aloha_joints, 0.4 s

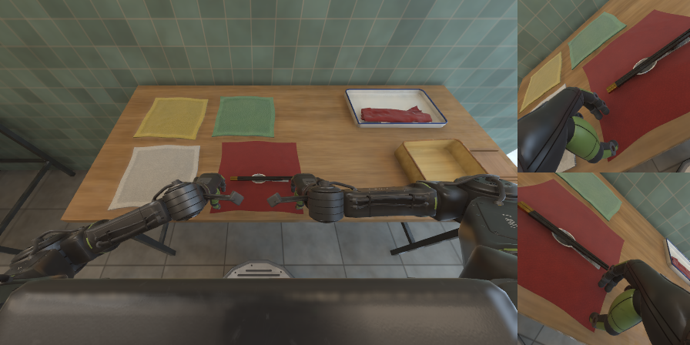R joints 55 45 -93 135 16 -91 92, 350 -122 36, 0 -1 -100, 100 -1 0, 43, tips 15 18 125, 24 76 125, 7 76 125, -10 41 66, -22 39 59. L joints 23 42 -57 135 10 -91 67, 351 125 36, -1 -4 -100, -100 1 1, 44, tips 15 -17 124, 24 -76 125, 6 -76 125, -10 -40 66, -21 -39 59. Torso joints 450. Base. Head 0 57. Camera 91 0 585, 54 0 -84, 0 -100 0
[0.409, 0.727, -1.000, 2.364, 0.181, -1.583, 1.174, 0.46, 0.015, -0.017, 0.124, 0.024, -0.076, 0.125, 0.006, -0.076, 0.125, -0.010, -0.040, 0.066, -0.021, -0.039, 0.059, 0.965, 0.778, -1.623, 2.359, 0.283, -1.581, 1.611, 0.45, 0.015, 0.018, 0.125, 0.024, 0.076, 0.125, 0.007, 0.076, 0.125, -0.010, 0.041, 0.066, -0.022, 0.039, 0.059, 0.450, 0.000, 0.000, 0.000, -0.002, 0.999]

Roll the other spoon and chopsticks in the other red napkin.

[0.394, 0.728, -1.022, 2.337, 0.149, -1.557, 1.186, 0.46, 0.015, -0.018, 0.124, 0.024, -0.077, 0.125, 0.006, -0.076, 0.125, -0.010, -0.040, 0.066, -0.021, -0.039, 0.059, 0.941, 0.768, -1.639, 2.330, 0.248, -1.565, 1.613, 0.44, 0.015, 0.018, 0.124, 0.024, 0.076, 0.125, 0.007, 0.075, 0.125, -0.010, 0.040, 0.065, -0.021, 0.039, 0.060, 0.450, 0.000, 0.000, 0.000, -0.002, 0.999]
